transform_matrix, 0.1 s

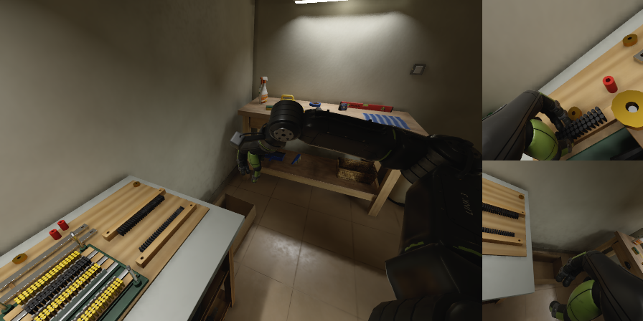R 467 -284 262, -1 0 -100, 100 0 -1, 30, tips 15 24 124, 24 69 125, 6 69 125, -10 40 66, -21 39 59. L 461 560 55, -1 0 -100, -80 -60 1, 16, tips 15 -30 124, 24 -61 125, 6 -62 125, -10 -41 63, -21 -40 57. Base. Camera 100 -43 592, 73 -42 -54, -50 -87 0
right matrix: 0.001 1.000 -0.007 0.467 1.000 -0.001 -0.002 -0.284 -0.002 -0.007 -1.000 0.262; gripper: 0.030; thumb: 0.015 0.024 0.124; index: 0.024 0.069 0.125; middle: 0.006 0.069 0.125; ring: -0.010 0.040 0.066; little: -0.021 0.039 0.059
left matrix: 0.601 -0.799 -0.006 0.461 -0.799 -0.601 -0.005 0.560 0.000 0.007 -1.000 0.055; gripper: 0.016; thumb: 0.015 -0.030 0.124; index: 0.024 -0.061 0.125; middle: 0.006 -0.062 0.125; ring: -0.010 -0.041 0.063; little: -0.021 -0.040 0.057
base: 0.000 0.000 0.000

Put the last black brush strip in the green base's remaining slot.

right matrix: 0.001 1.000 -0.006 0.467 1.000 -0.001 -0.001 -0.283 -0.001 -0.006 -1.000 0.262; thumb: 0.015 0.025 0.124
left matrix: 0.601 -0.799 -0.005 0.461 -0.799 -0.601 -0.004 0.559 0.001 0.007 -1.000 0.087; gripper: 0.001; thumb: 0.017 -0.044 0.120; index: 0.022 -0.051 0.124; middle: 0.006 -0.056 0.123; ring: -0.010 -0.041 0.061; little: -0.020 -0.040 0.054
